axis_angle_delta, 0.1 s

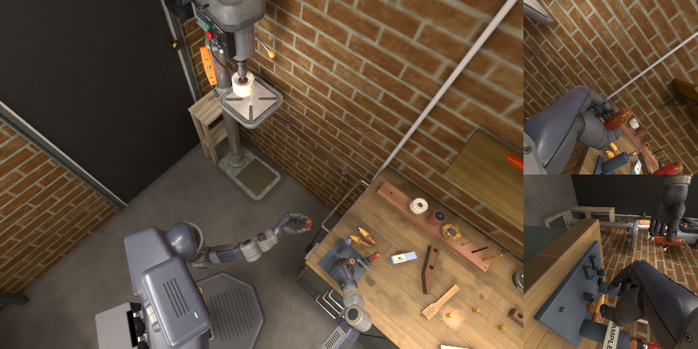R 623 -34 56, 70 37 -62, -45 89 3, 15, tips 15 26 124, 16 68 125, 6 44 75, -10 40 66, -21 39 60. L 519 146 180, 90 -44 -1, -44 -90 0, 16, tips 15 -30 124, 22 -61 126, 4 -61 126, -13 -60 121, -28 -56 109. Base. Camera 252 -101 1295, 14 41 -90, 93 -36 -1

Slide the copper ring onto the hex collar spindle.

right position: 1.0 0.1 -0.9; gripper: 1.5; thumb: 0.0 0.0 0.0; index: 0.0 0.0 0.0; middle: 0.0 0.0 -0.1; ring: 0.0 0.0 0.0; little: 0.0 0.0 0.0
left position: 0.0 0.0 0.0; gripper: 0.2; thumb: 0.3 -3.3 -1.4; index: -0.2 1.9 -0.7; middle: 0.1 1.0 -0.4; ring: 0.0 0.4 -0.2
base: 0.0 0.0 0.0
